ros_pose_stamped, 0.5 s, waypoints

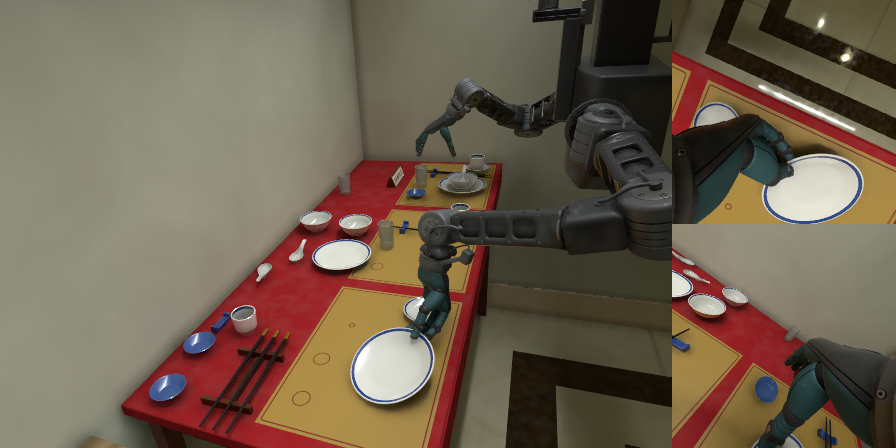R 470 -223 937, 0 0 -100, 100 0 0, 96, tips 15 -12 123, 21 106 124, 4 106 125, -13 107 122. L 355 571 820, 40 71 -58, 28 50 82, 0, tips 17 -43 124, 27 -54 124, 5 -57 123, -12 -54 120. Base. Camera 171 1278 1435, 38 -81 -44, -92 -38 -11
right_pose: {position: {x: 0.4696, y: -0.2228, z: 0.9372}, orientation: {x: 0.707, y: 0.707, z: 0.000, w: 0.000}}
right_gripper: {position: 0.0960}
right_thumb: {thumb_x: 0.0150, thumb_y: -0.0120, thumb_z: 0.1231}
right_index: {index_x: 0.0211, index_y: 0.1056, index_z: 0.1242}
right_middle: {middle_x: 0.0040, middle_y: 0.1063, middle_z: 0.1253}
right_ring: {ring_x: -0.0125, ring_y: 0.1067, ring_z: 0.1216}
left_pose: {position: {x: 0.3553, y: 0.5707, z: 0.8196}, orientation: {x: 0.224, y: 0.859, z: 0.445, w: 0.117}}
left_gripper: {position: 0.0000}
left_thumb: {thumb_x: 0.0170, thumb_y: -0.0425, thumb_z: 0.1237}
left_index: {index_x: 0.0268, index_y: -0.0540, index_z: 0.1240}
left_middle: {middle_x: 0.0047, middle_y: -0.0570, middle_z: 0.1233}
left_ring: {ring_x: -0.0122, ring_y: -0.0537, ring_z: 0.1202}
base: {forward: 0.0000, left: 0.0000, turn_left: 0.000}

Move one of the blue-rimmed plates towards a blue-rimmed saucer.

right_pose: {position: {x: 0.4698, y: -0.2224, z: 0.9372}, orientation: {x: 0.707, y: 0.707, z: 0.000, w: 0.000}}
right_thumb: {thumb_x: 0.0149, thumb_y: -0.0120, thumb_z: 0.1231}
left_pose: {position: {x: 0.3554, y: 0.5708, z: 0.7847}, orientation: {x: 0.235, y: 0.900, z: 0.356, w: 0.091}}
left_thumb: {thumb_x: 0.0170, thumb_y: -0.0764, thumb_z: 0.1048}
left_index: {index_x: 0.0202, index_y: -0.0367, index_z: 0.1154}
left_middle: {middle_x: 0.0040, middle_y: -0.0523, middle_z: 0.1212}
left_ring: {ring_x: -0.0112, ring_y: -0.0477, ring_z: 0.1172}
base: {forward: 0.0000, left: 0.0000, turn_left: -0.001}
